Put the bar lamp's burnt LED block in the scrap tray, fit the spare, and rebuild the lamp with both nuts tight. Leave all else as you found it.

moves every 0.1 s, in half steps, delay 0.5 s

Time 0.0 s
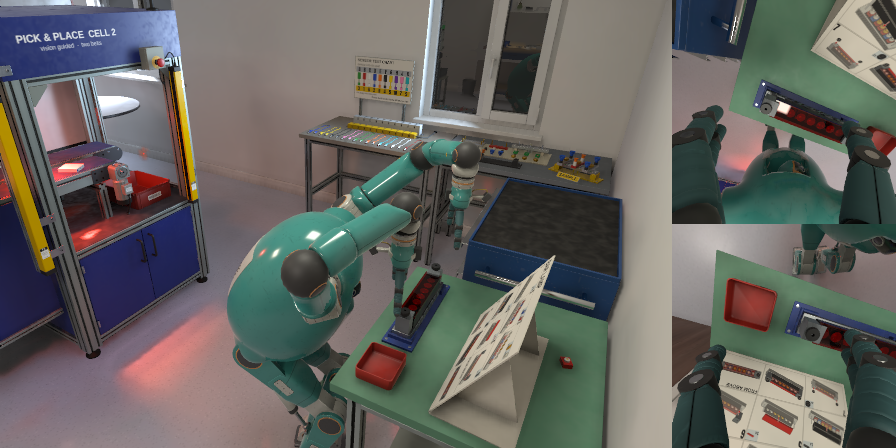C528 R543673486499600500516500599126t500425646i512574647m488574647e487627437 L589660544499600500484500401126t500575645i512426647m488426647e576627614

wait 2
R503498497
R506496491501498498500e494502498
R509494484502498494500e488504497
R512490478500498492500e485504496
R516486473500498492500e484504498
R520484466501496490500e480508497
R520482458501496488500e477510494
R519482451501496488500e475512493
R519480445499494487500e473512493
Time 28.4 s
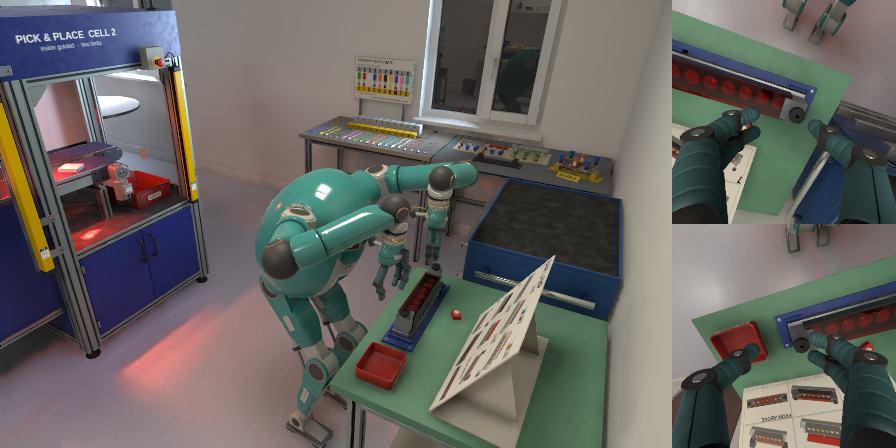C528 R541680498500600500566500575053t500464646i512534646m488534646e474645475 L578680552500600500522500598053t500535645i512466646m488466646e611643616

hold
hold
hold
hold
hold
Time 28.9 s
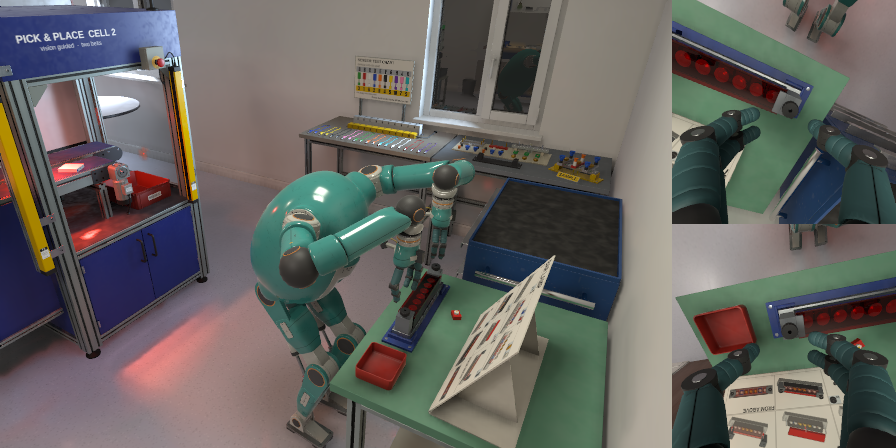C528 R548680497500600500560500580053t500464646i512534646m488534646e482645469 L580680554500600500515500599053t500535645i512466646m488466646e609643620

R505512503500512500500 L508508510500506500500
R509524505500522500500 L515518521500512500500
R507532504500516500500 L512528516
R504532501500506500500 L505532505500504500500
R500522500500502500500 L500522500
hold
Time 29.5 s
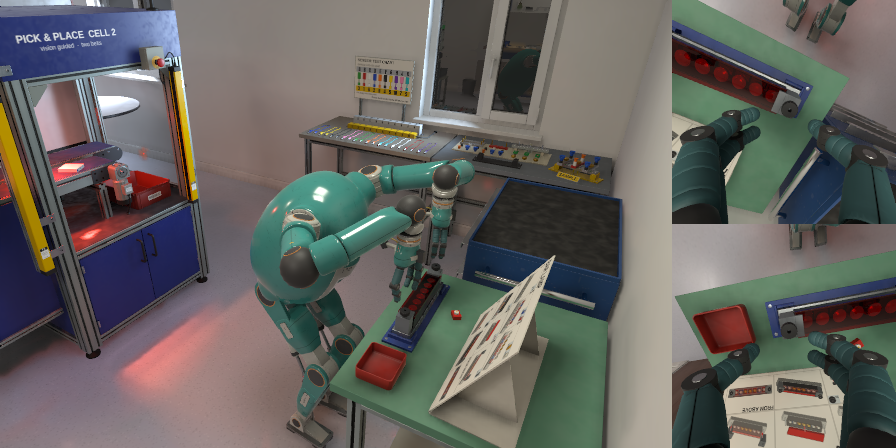C528 R548681497500600500561500579053t500464646i512534646m488534646e483645469 L580680554500600500515500599053t500535645i512466646m488466646e609643621

hold
hold
R501520498500506500500t500509500i500492501m500492501 L500522500500506500500t500492500i500508500m500508500
R501540498500512500500t500512500i500489501m500489501 L500544500500512500500t500488500i500512500m500511500
R502546501500510500500t500513499i500488500m500488500 L500548500500512500500t500488500i500511500m500511500
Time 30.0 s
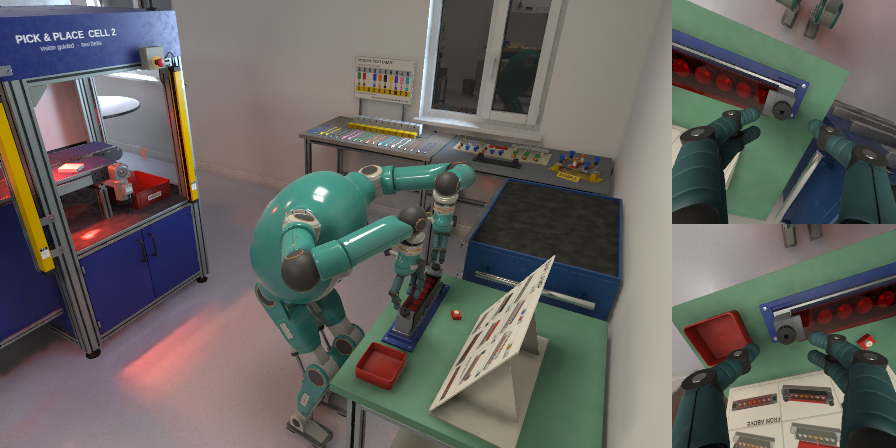C528 R549688498500600500569500572053t500464646i512534646m488534646e483647469 L582686557500600500521500598053t500535645i512466646m488466646e611647623

R502536501t500513500i500487500m500487500 L500536500t500488500i500511500m500511500
R500520500500502500500t500505499i500496499m500496499 L499522502t500498500i500501500m500501500
R500508500t500513496i500490497m500490497 Lt500489497i500509498m500508498
Rt500521490i500483493m500483493 L500502500t500496500i500504500m500504500
Rt500527486i500478491m500478491 Lt500499500i500499500m500499500
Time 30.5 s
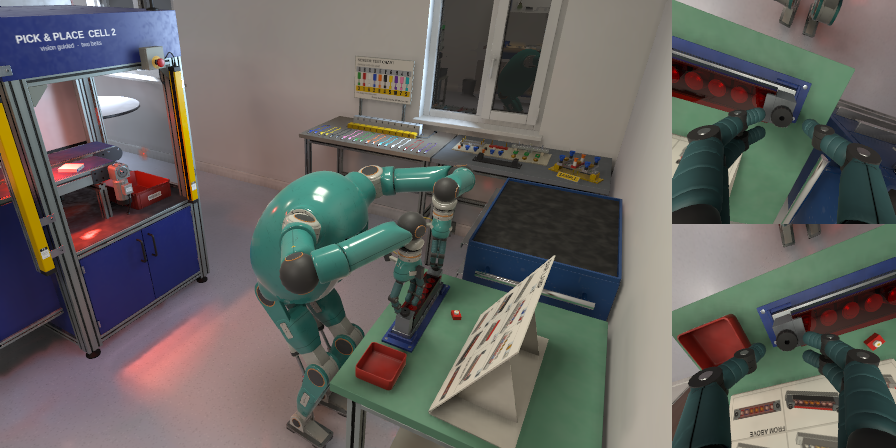C528 R549694498500600500573500568033t500475646i512525647m488525647e482649469 L582693557500600500527500596033t500525645i512475646m488475646e612651623

Rt500525487 Lt500491497i500507498m500507498
Rt500525487m500479492 Lt500480490i500516494m500516494
Ri500479492 Lt500474486i500521491m500521491
Lm500520492
Lt500474487i500521492m500521492
hold
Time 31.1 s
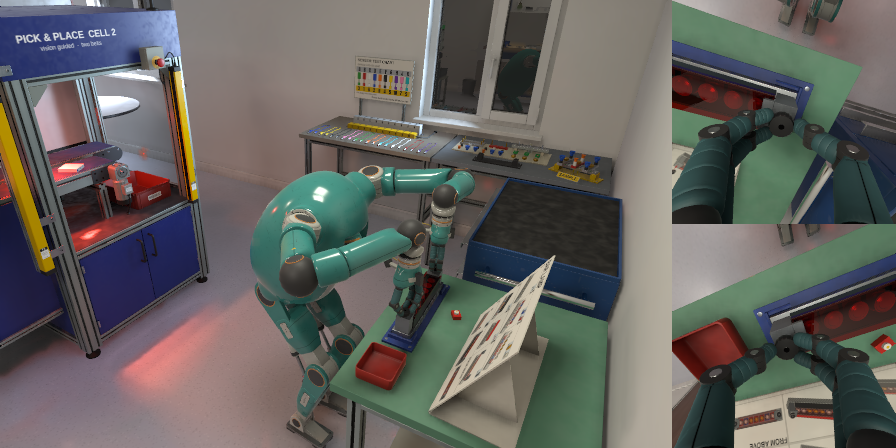C528 R549697498500600500574500568017t500484644i512518646m488518646e482650468 L582696557500600500527500596018t500516644i512482646m488481646e613653624

Lm500520492
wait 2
R500500500500494500500 L500498500500494500500
R500500500500486500500 L500498500500486500500
R500500500500466500500 L500498500500468500500
R500500500500444500500 L500498500500446500500
R500500500500418500500 L498498499500418500500e498484501
R502500501498398499500 L498498499500398500500
R502500501498390499500 L501500498500388500500
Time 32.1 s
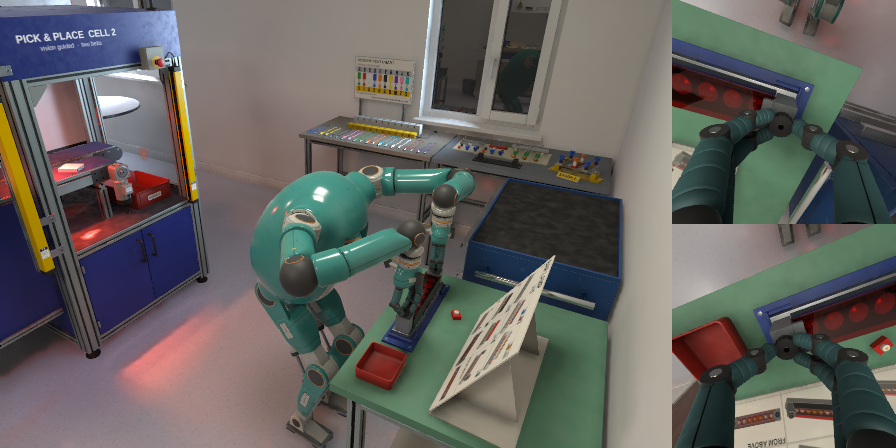C528 R549697498500600500570500571017t500484644i512518646m488518646e482650468 L582696557500600500522500597017t500516644i512482646m488482645e613653624

R502500501498386501500e504504499 L501498498500386500500e497478503
R502500501498386501500 L501498498500386500500
R501500502498384499500 L500498500500384500500
R499500502498384499500 L501498498498384499500
R499500502498386499500 L502500501500386500500e497480505
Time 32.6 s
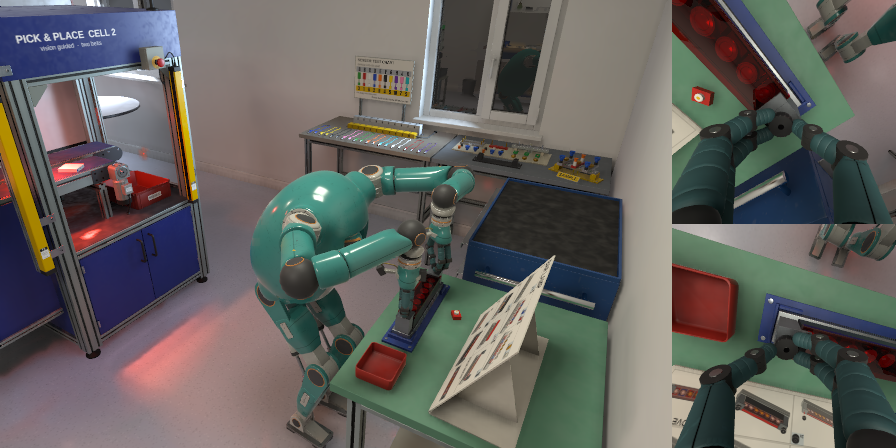C528 R550697498500600500500500600017t500484644i512517646m488517646e482652468 L582696557500600500447500585017t500516644i512482646m488482645e612650624

R499500502498386499500 L502498501499386502500
R499500502498386499500 L502498501500386500500
R498500501498386499500e501506498 L502500501500386500500
R498500501498386499500 L502500501500386500500
R498500501498386499500 L503498503500386500500e493474504
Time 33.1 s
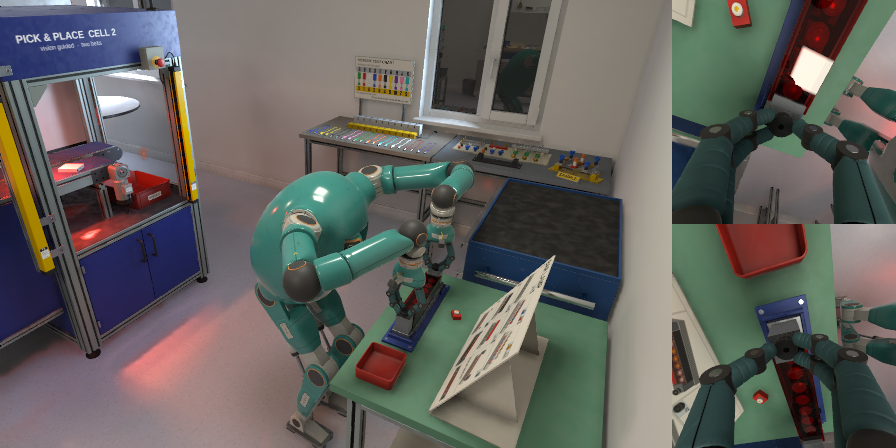C528 R550697498500600500413500548017t500483644i512517646m488517646e484654468 L581696556500600500400500495017t500516644i512482646m488482645e611645625

R498500501498386499500 L503500503500386500500
R496500499498386499500e498502499 L503500503500386500500
R496500499498386499500 L501498502499386502500
R496500499498386499500 L501500502499384502500e493478504
R496500499500386500500 L501500504500386500500
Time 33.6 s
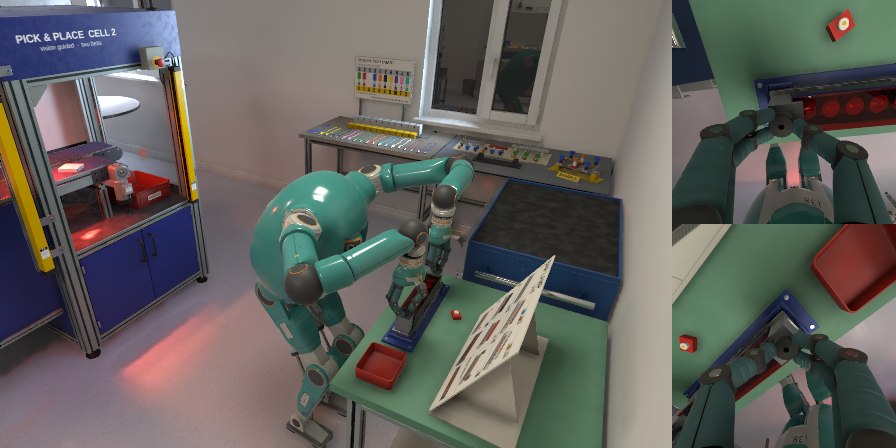C528 R550697499500600500415500447017t500483644i512517646m488517646e485656468 L582696556500600500456500410017t500516644i512483646m488482645e610640625

R497500497500386500500 L501498504500386500500
R497500497498386499500 L501500504499386502500e490474506
R499500498498386499500 L501500504499386502500
R499500498498386499500e494488500 L501498504502386501500
R499500496500386500500 L499498504502386501500
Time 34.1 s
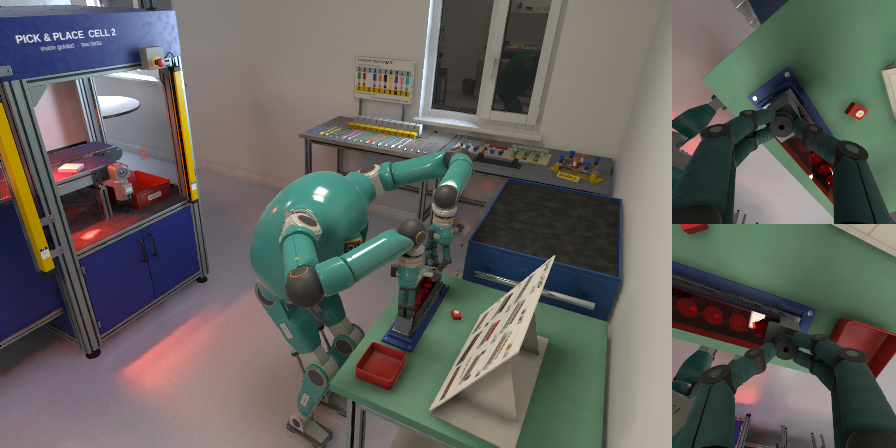C528 R550697499500600500505500400017t500483644i512517646m488517646e485658467 L582696556500600500557499418017t500517644i512483646m488482645e608634626

R499500496498386499500e498494501 L499500504500388500500
R499500496498386499500 L499500504500386500500
R499500496498394499500 L499500502500392500500e483470502
R501500498500434500500 L499500502500432500500
R501500498499476502500
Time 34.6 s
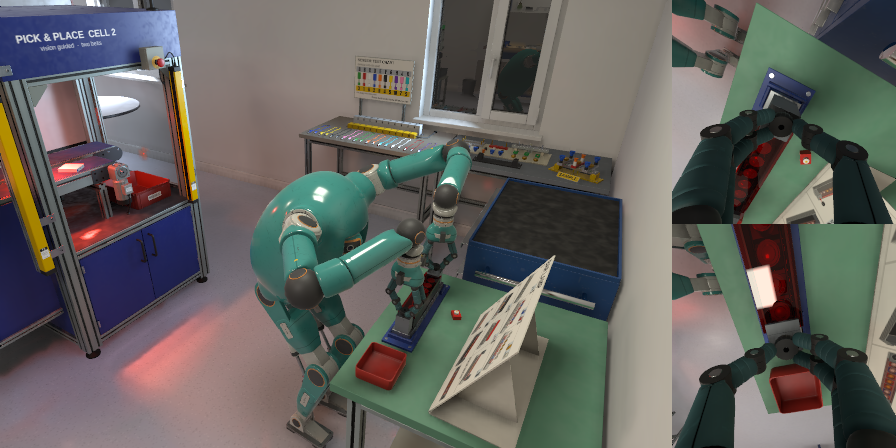C528 R549697499500600500590500456017t500483644i512517646m488517646e484658467 L583696556500600500599500510017t500516644i512483646m488482645e605628627

hold
R500500500500500500500
hold
Rt500520491i500484494m500484494 Lt500480491i500516494m500515495
R500500500500506500500t500507497i500494498m500494498 L500500500500506500500t500493497i500506498m500505498
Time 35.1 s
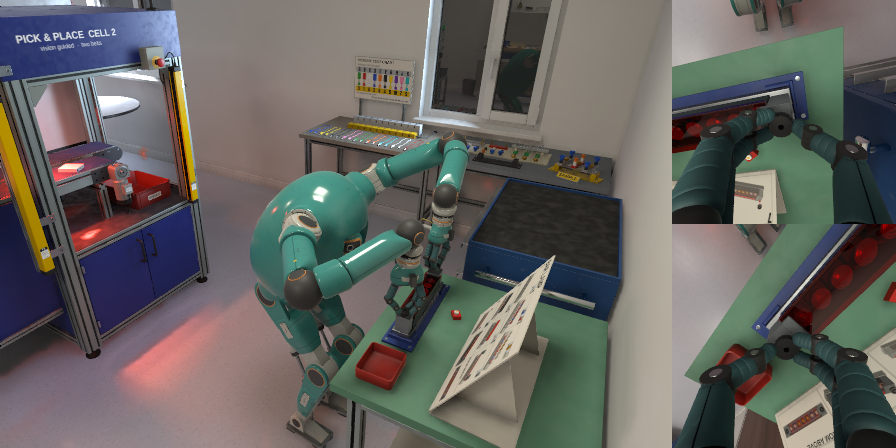C528 R549697498500600500596500527017t500484644i512517646m488517646e485659467 L582696557500600500568500573017t500516644i512483646m488482646e602622627

R499500502500514500500t500499500i500501500m500501500 L500500500500514500500t500501500i500499500m500499500
R499500502500534500500t500498500i500502500m500502500 L501500498500532500500t500502500i500498500m500498500
R499500502500554500500t500497500i500503500m500503500 L501500498500554500500t500503500i500498500m500498500
R499500502500582500500 L501500498501582498500m500498500
R499500502502602501500e498486501 L501500498501602498500i500499500
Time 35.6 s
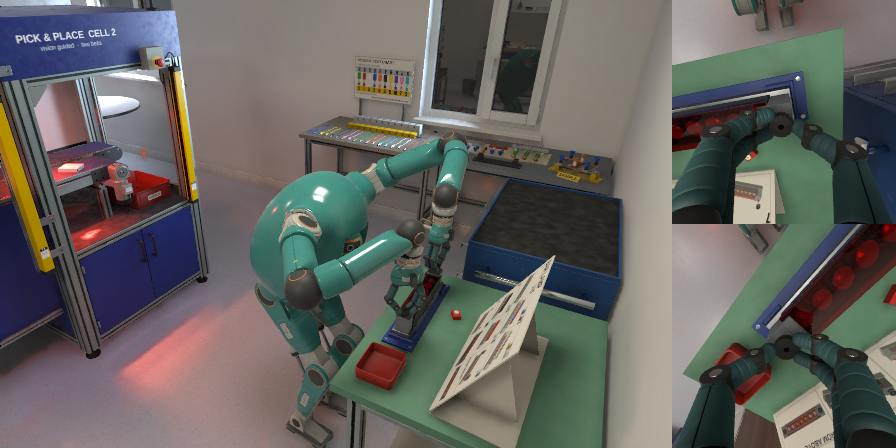C528 R549697498500600500597500525018t500483644i512518646m488518646e485659467 L582696557500600500569500572018t500516644i512482646m488481646e602622627

R500500500502612501500 L501500498500612500500
R502500501502614501500 L499500498500614500500t500501500m500501500
R501500502502614501500 L499500498500616500500t500502500i500499500m500500501
R501500502502614501500 L499502498501614498500e507518496
R502500501500614500500t500499500i500501500 L499500498501614498500t500502501m500499500
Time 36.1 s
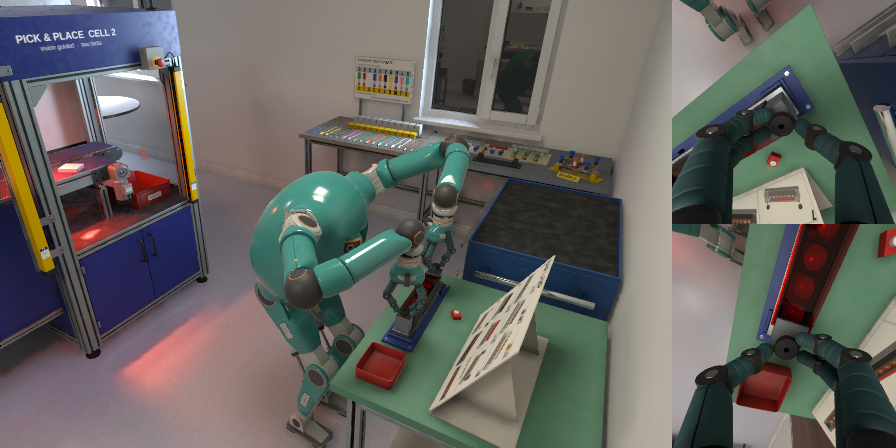C528 R549697499500600500594500466025t500479645i512521646m488522646e484658467 L583696556500600500598500520025t500520645i512479646m488478646e605627627

R502500501500616500500t500498500 L498500499500614500500
R502502501502614501500t500498501m500501500 L498502499502614501500
R502500499502614499500e495490503 L498500499501614498500t500501500
R502500499501614498500 L498500499500614500500
R502500499500614500500 L498500501500614500500e503516495
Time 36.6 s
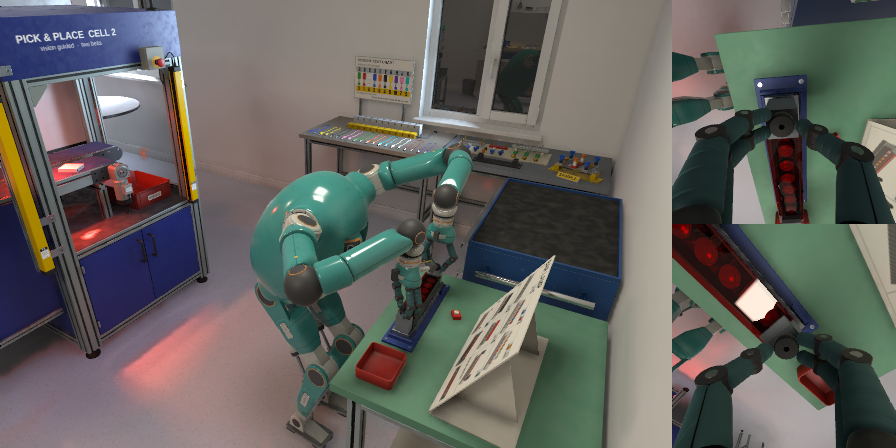C528 R550697499500600500516500401026t500479645i512522646m488522646e484656468 L582696556500600500565500424027t500522645i512478646m488478647e608633626

R502500499502614501500 L498500501500614500500
R501500498502616501500t500499500e494490500 L498500501500616500500
R499498498502616501500 L498500501501616498500
R501500498500614500500 L498500501501614498500
R501502498500614500500 L499502502500614500500
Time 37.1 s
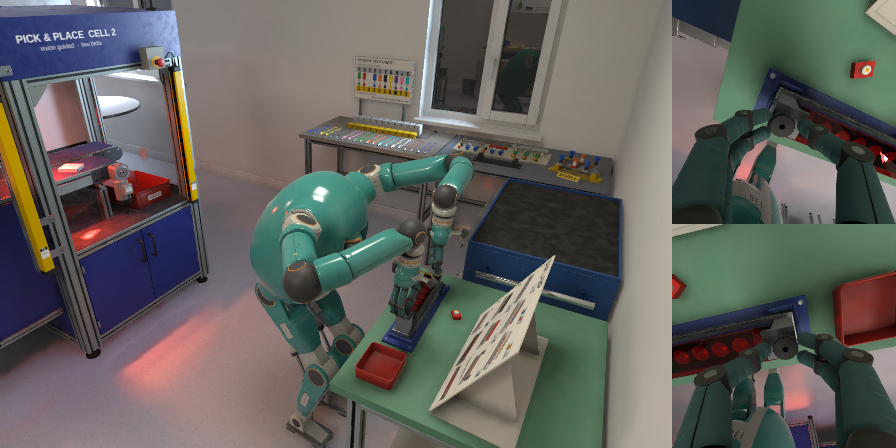C528 R550697499500600500422500438029t500477645i512522646m488522646e484654468 L582696556500600500466500406029t500524645i512478646m488478646e610639625

R501500498502614501500e495486503 L501500502500614500500
R499498498502614501500 L501500502500614500500e502512499
R499498498500614500500 L499500502500614500500
R498500499500614500500 L502498501501614498500
R498504499502614501500 L501502502502612499500
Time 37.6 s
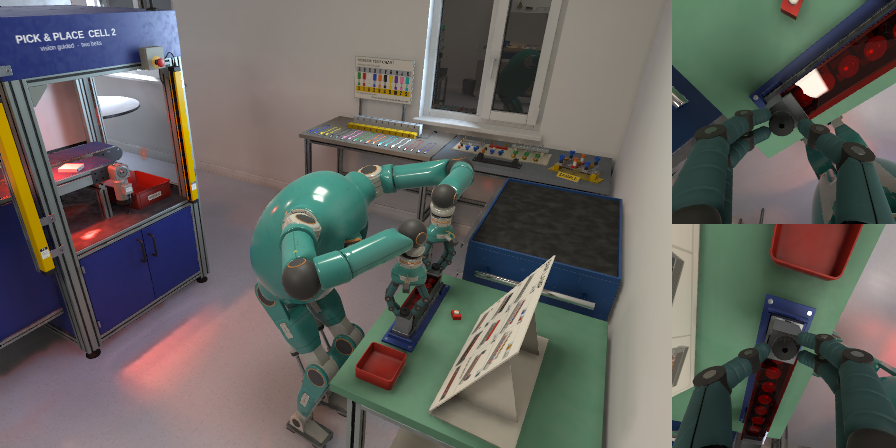C528 R550697498500600500408500539029t500476645i512522646m488522646e483652468 L581696556500600500401500485029t500524645i512478646m488478646e611645625

R498500499502614499500 L502500501500612500500
R496500499502614499500 L502500501500614500500
R498500501502614501500 L502500501501614498500
R499500502502606501500 L502500501501606498500e501506498
R500498500500566500500 L502502501502568501500
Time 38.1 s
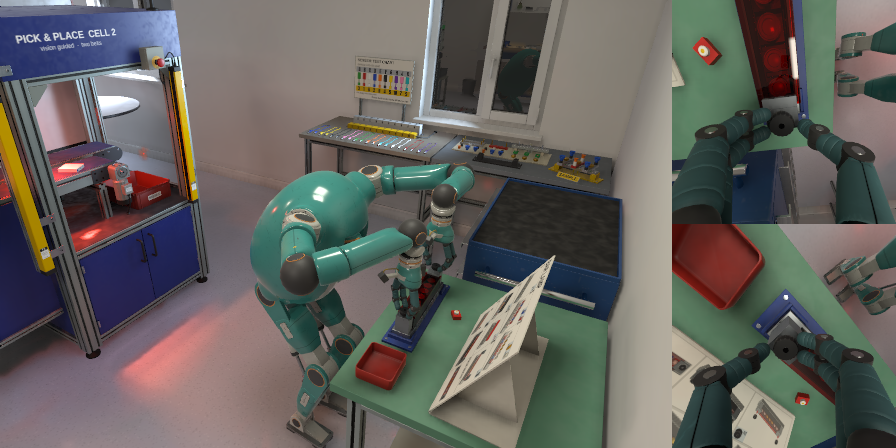C528 R550697498500600500489500599030t500476645i512522646m488522646e482649469 L582696557500600500438500579029t500524645i512478646m488478646e612649624

R500498500500524500500 L500500500
R500500500 L498500499500504500500
L500500500
hold
Rt500504500i500496500m500497500 Lt500496500i500504500m500504500
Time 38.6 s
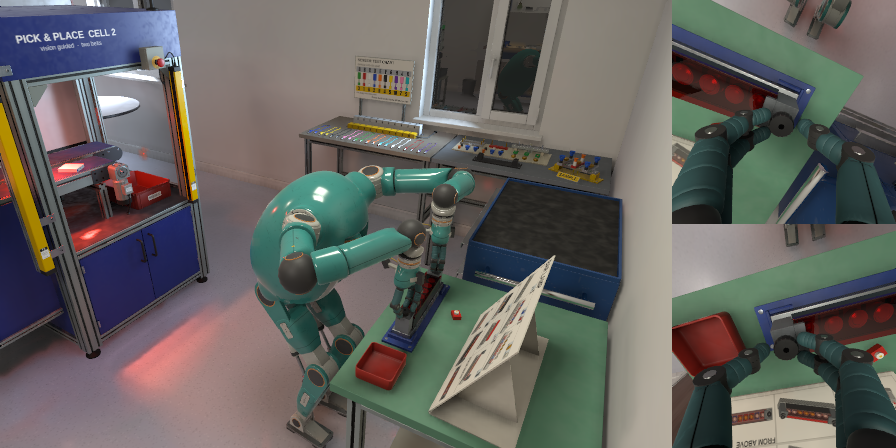C528 R549697498500600500572500569030t500476645i512522646m488522646e481648469 L582696557500600500525500597029t500524645i512478646m488478646e613652624

R500500500500494500500t500505500m500496500 L500500500500494500500t500495500i500505500
R500500500500486500500t500505500i500496500m500496500 L500500500500484500500t500495500m500504500
R500500500500466500500t500505500i500501500m500496500 L500500500500466500500t500498500i500501500m500500501
R500500500500444500500t500501500i500499500m500499500 L500500500500446500500t500495498i500504498m500504498
R500500500498418499500t500508497i500493498m500495498 L500500500500420500500t500488495i500510496m500511496
R500500500498398499500t500515494i500487496m500489496e502500501 L498500499500398500500t500487494i500511496m500511496
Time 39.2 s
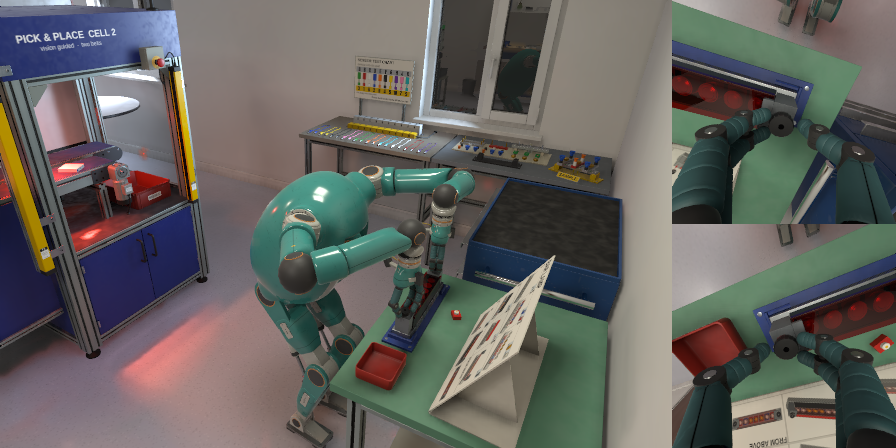C528 R549697498500600500573500568026t500478645i512521646m488521646e481648469 L582696557500600500527500596026t500522645i512479647m488479646e613652624

R502500501498390501500t500514494i500489496 L498498499498388499500
R502500501498388499500t500514494i500489496m500489496 L500498500498386499500t500486494i500512496m500510496e497476505
R501500502500386500500t500513495i500490497 L500498500499386502500t500484493i500513495m500512496
R499500502498384499500t500514494 L501498498499386502500t500482492i500515495m500513495
R499500502498386499500t500516493i500488496m500488496 L501498498500386500500
